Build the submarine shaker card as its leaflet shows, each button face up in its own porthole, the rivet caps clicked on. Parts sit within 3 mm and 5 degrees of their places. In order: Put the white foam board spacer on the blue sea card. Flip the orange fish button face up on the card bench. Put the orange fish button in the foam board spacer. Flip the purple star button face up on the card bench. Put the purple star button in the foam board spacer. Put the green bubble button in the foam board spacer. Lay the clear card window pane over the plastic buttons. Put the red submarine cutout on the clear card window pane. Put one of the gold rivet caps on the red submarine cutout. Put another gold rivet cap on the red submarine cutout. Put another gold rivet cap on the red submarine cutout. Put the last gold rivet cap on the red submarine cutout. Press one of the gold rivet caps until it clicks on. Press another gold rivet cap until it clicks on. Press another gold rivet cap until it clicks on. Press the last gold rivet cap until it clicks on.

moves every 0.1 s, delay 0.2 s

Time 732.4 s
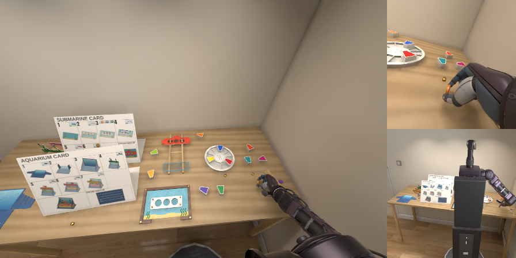C545 R584682330466589532542484589009t512524604i513553605m506537554r491535548l482535544e592607242

R491501493503506517500
R490502493503505517500
R491502494503505516500
R493503495503504514500
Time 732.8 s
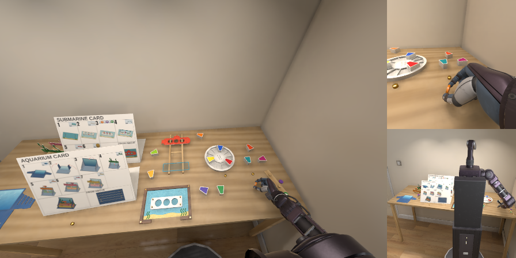C545 R580682328448576539552492585009t512524604i513553605m506537554r491535548l482535544e590610239

R495506497502503509500
R496510499501501505500
R498512500
R499512500
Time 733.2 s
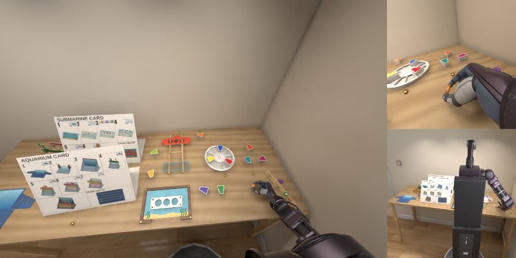C545 R577683326437563545558499582009t512524604i513553605m506537554r491535548l482535544e587612238

hold
R499502500
R499500500
Rt502508498
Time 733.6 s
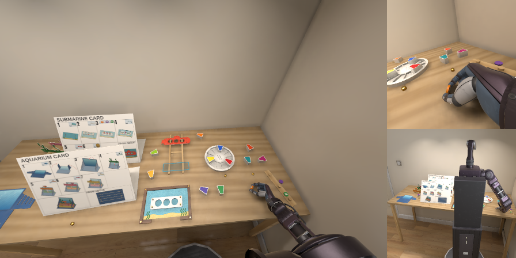C546 R576687326435561546558500582009t512524604i513553605m506537554r491535548l482535544e584615240

hold
hold
hold
R499500500
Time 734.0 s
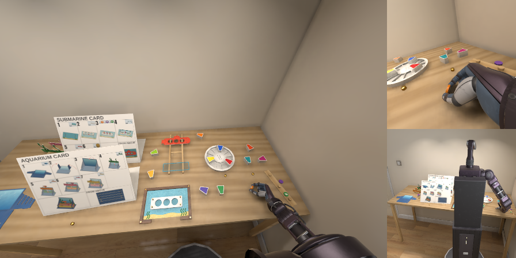C545 R576687326436561546558500582009t513524604i513553605m506537554r491535548l482535544e584615241

R499501500
hold
R499501500
R500501500t500507498
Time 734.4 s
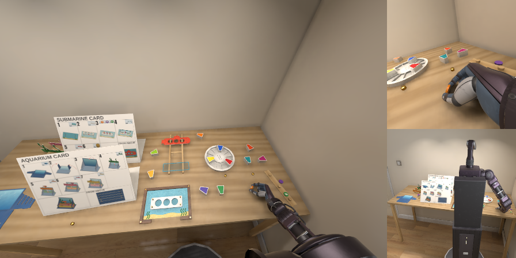C545 R576688326436561546558500582009t514524604i513553605m506537554r491535548l482535544e584615241

R500501499
hold
R501501499t500506499i501494499
Rt500507499
Ri501493498
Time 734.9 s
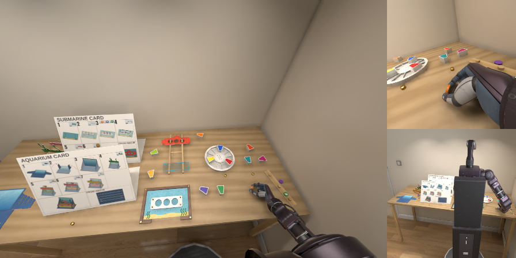C545 R577688326436561546558500582009t513524604i513553605m506537554r491535548l482535544e584615241

hold
hold
R500500499t500504499i500497499
Rt500501500i500501500
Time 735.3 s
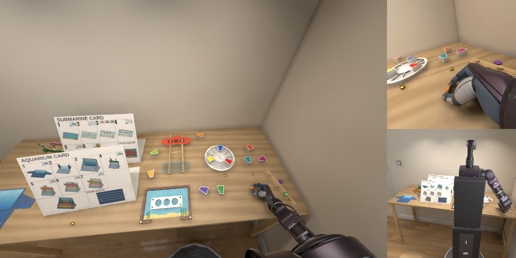C545 R577688325436562546558500582009t513524604i513553605m506537554r491535548l482535543e584615241

R500500499t500498500i500502500
Rt500496500i500504500
Rt500492500i500508500m500500502r500500502l500500501
Rt500494500m500500505r500500503l500498503
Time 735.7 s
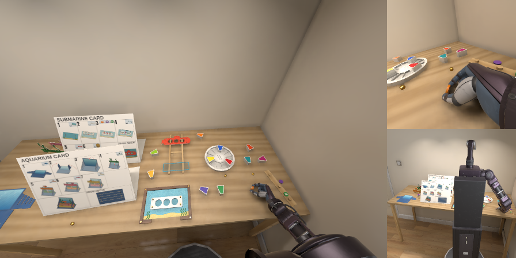C545 R577688325436562546558500582011t513523605i513555605m506537554r491535548l482535544e584615241

Ri500504500r500500503l500498506
Rt500499500m500500505r500500503l500499506
Rl500500505
Rm500500503r500500502l500500504
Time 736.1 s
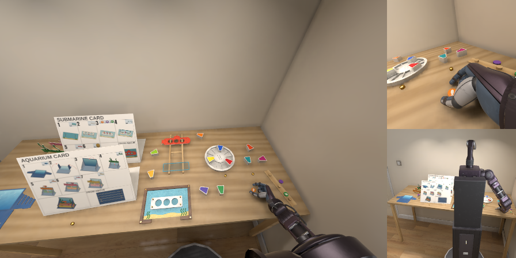C545 R577688325436562546558500582021t513516605i513563605m506537558r491535551l482533546e585615241

Rl500500504
Rl500501503
R499500501500500500500r500499501
R499494500499500499500
R499488500498498496500
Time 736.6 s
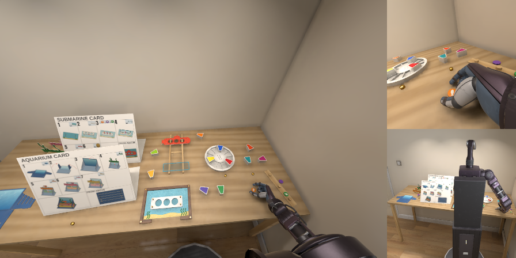C545 R578688325436562546558500581021t513516605i513563605m506537562r491535555l483532552e585615241

R499488500496496492500
R499492499494495487500l500500499
R498496498493495485500
R498496498493495485500l500500498
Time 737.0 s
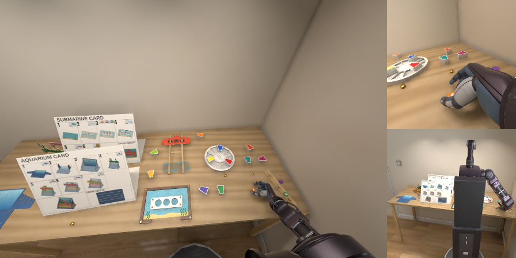C545 R577685325440569541555499583021t513516605i513563605m506537562r491534555l482533553e588612238

R498497498493494485500
R499497498492494485500
R498497499492495485500l500500499e514485512
R498497499492495485500
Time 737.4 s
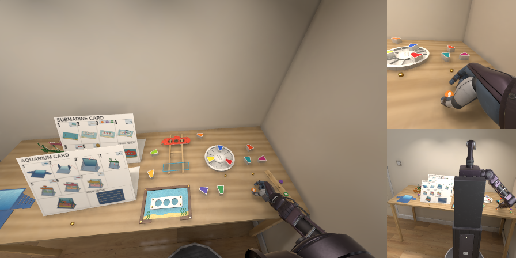C545 R578684323455584529548496588021t513516605i513563605m506537562r491534555l482533551e592607238

R498497499493494485500
R498497498493494485500
R498498498492495485500
R498498498492495485500
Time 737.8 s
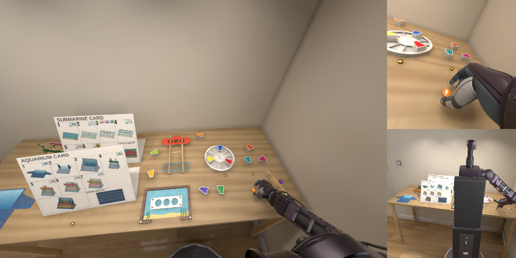C545 R578683322472595516540496591021t513516605i513563605m506537562r491534555l482533550e597602243

R498498498493495486500
R498498498494495488500
R498498499495496491500
R498499500496497493500
